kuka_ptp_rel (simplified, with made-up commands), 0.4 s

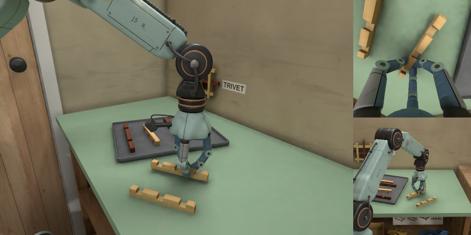R joints 37 37 80 7 56 -71, 439 -352 27, -2 -1 -100, 86 51 -2, 8, tips 0 -17 146, 6 7 144, -7 6 143. Torso joints 166. Camera 127 -696 332, 58 73 -35, 78 -62 0

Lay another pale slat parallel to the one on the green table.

PTP_REL {A1 -0.09, A2 0.46, A3 0.46, A4 0.09, A5 -1.09, A6 -0.05}
GRIP(8.8)
SET_thumb({thumb_x 0.0, thumb_y 0.9, thumb_z -1.0})
